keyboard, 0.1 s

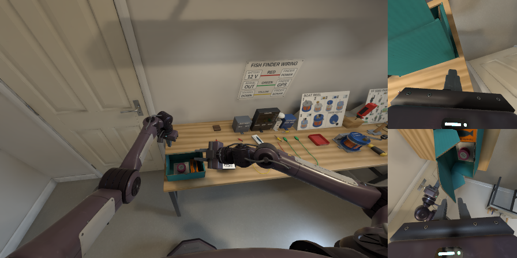R 17 508 344, -76 53 37, -8 50 -86, 26. L -150 628 501, -1 100 2, -96 -1 29, 0. Base. Camera 784, 0 70 71, 100 0 0

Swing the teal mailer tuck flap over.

R> a14 r3 w4 i1 q3 l1
